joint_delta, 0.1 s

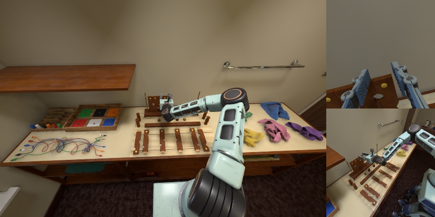R joints 36 77 58 114 2 -70 122, 720 83 251, 98 0 -22, 0 -100 0, 48. Torso joints 454. Base. Camera 1 131 813, 71 -3 -70, -4 -100 0

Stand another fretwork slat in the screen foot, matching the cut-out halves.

R514490503549500467501500 B500500500
